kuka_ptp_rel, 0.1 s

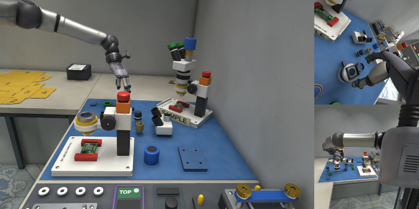R joints 88 -3 -68 57 40 -69 94, 484 -456 106, -1 1 -100, -68 -73 0, 70, tips 13 -2 104, 20 81 105, 6 81 105, -8 34 55. Torso joints 824. Base. Camera -253 -767 413, 89 19 -42, 24 -97 7

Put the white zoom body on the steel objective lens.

PTP_REL {A1 -0.31, A2 0.31, A3 0.06, A4 -0.75, A5 -0.04, A6 -0.17, A7 0.37}
GRIP(70.6)
